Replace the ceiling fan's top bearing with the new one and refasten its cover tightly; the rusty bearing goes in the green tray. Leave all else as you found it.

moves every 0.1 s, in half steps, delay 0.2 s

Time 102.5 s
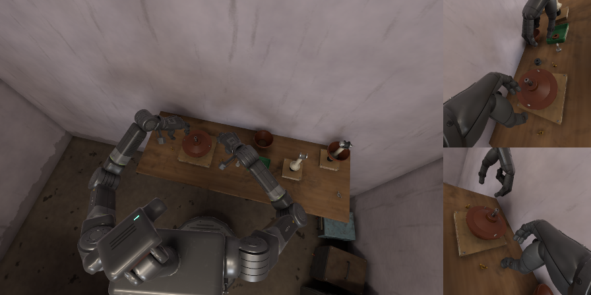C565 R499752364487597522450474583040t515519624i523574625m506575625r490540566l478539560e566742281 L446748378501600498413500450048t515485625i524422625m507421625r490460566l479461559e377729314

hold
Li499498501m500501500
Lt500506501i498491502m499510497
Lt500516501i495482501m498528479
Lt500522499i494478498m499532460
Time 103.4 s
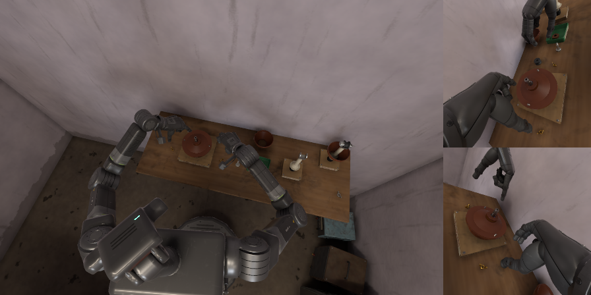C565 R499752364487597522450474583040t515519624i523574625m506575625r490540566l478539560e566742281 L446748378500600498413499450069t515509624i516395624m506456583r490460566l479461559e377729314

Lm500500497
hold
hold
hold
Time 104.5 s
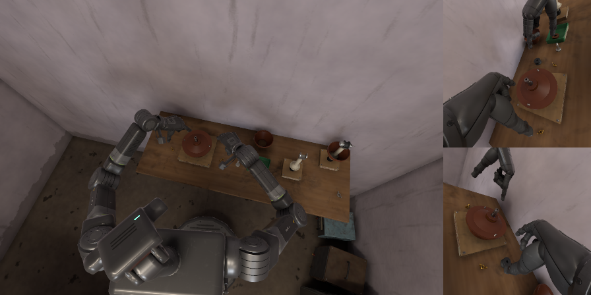C565 R499752364487597522450474583059t515499626i519598627m505548598r490540566l478539560e566742281 L446748378500600498413500450071t515512623i515396624m506456574r490460566l479461559e377729314

Rm501499494
Rm500500497
hold
hold
hold
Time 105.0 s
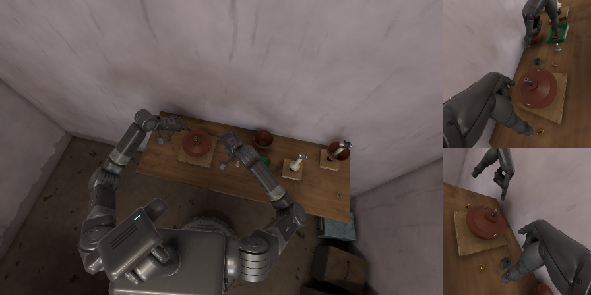C565 R499752364487597522450474583070t515488623i515602625m506543575r490540566l478539560e566742281 L446748378500600498413500450071t515512623i515396624m506456574r490460566l479461559e377729314

R501504498498500499500t500509501i499496500 L488502501501500498500t500491501i500504501
R501510496495502497500t500514501i499491500 L472506503503500497500t500485501i500510501
R503520493492502494500t500515501i500491500 L450514506505498495500t500485501i500512501
R502528491492504492500t500512500i500494499 L436518507508496492500t500487500
R503538493490502492500t500513500i500492499 L426524507510494491500t500487500i500509499
R500542492490502492500t500513500i500490500 L426526507512494491500t500486500i500509499
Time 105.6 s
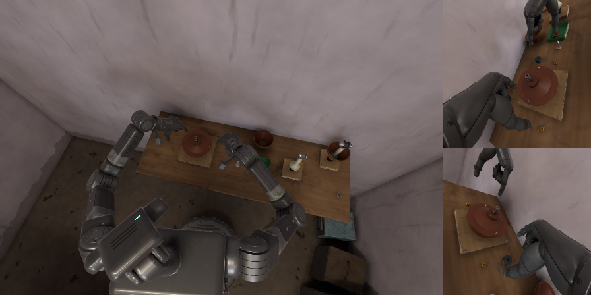C565 R500754364489597520450477584051t515501624i515592626m506543575r490540566l478539560e566742281 L442750378502600500413502450051t515498624i515407626m506456574r490460566l479461559e374730312

R499544494492502494500t500512500i500489500 L436534507510496491500t500488500i500510500
R497542497495502495500t500510500i500488500 L450544506507498494500t500490500i500512500
R496542499t500508500i500488500 L472552503503498497500t500492500i500512500
R496540499t500508500i500487500 L492556500501498498500t500492500i500512500
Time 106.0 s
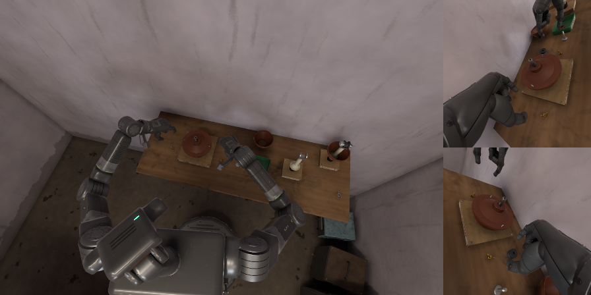C565 R500762363494599514450485586030t515517624i515581626m506543575r490540566l478539560e565743281 L428755380508599507416510447029t515482624i515419625m506456574r490460566l479461559e365733304

R494542499t500500499i500497500 L505558497t500499499i500503499
R494540499t501509498i502490498m500500498r500500498l501500498 L509558496t501491498i501511498m500500498r500500498l500500498
R492538500t500503500i500497500m500501500r499500500l501500500 L509556496t500497500i500504500m500500501r499500500l501500500
R494536499t500502501 L509556496t500496499i500505499m500500499r500500499
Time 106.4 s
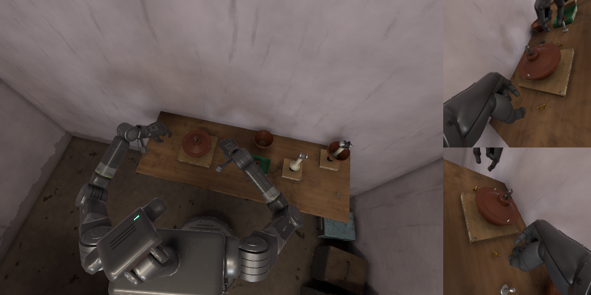C565 R499770363495599512451487586015t515525624i515567626m506543575r490540566l478539560e563746279 L425766381510599508416513447014t515473624i515432625m506457574r490460566l479461559e364737299

R494530499t500499501i500499500m500500501r500500501 L509548496t500503501i499498501m500500501r500500501l500500501
R496524499t501510497i502489496m500500498r500500498l500500498 L507538496t500498500i500502500
Rt500501500i500501500m500499500r501500500l500500499 L503520497t501490497i502510497m500500498r500500498l500500498
Ri499504501l500500501 Lt500498500i500502500m500499500r500500501l501500500
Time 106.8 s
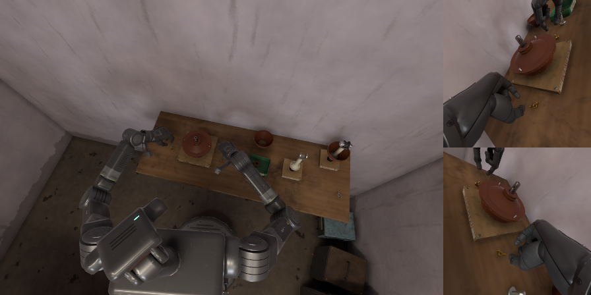C565 R498778363495599512451487586011t515528624i515564626m506544574r490540566l479539560e561748277 L427777381510599508416513447008t515470623i515437624m506457573r490460565l479461559e367741297

Rm500500501r500500501l500500501 Lt500504501i499496501m500500501r500500501l500500501
hold
hold
hold
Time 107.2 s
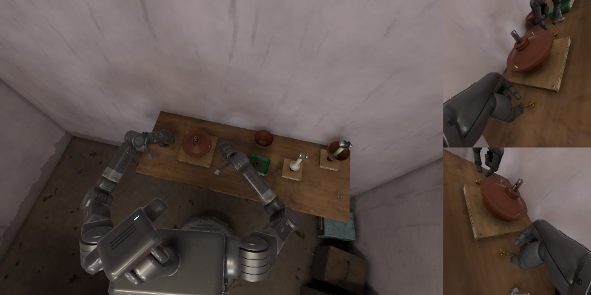C565 R497779363495599512451487586008t515530624i516563625m506543574r491540566l479539560e560749277 L427780381510599508416513447004t515467623i516439625m506456573r490460566l479461559e367742297

R501498498
L501496498
R501498498
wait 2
R501500498500504500500 L501500498502496500500
R501502498500508500500 L500504498502492500500
